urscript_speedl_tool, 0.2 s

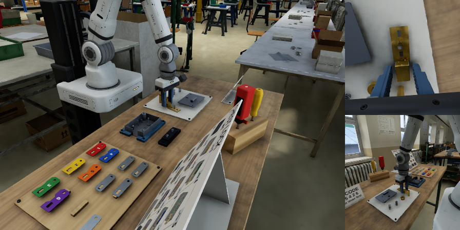R -13 470 886, -1 100 1, -64 0 -77, 34. Base. Camera 490, 1 52 86, 100 -2 0

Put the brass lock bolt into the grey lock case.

speedl(in_tool([0.000, 0.002, -0.003, 0.00, 0.00, 0.00]), a=5)
rq_move(222)
set_base([0.000, 0.000, 0.00])
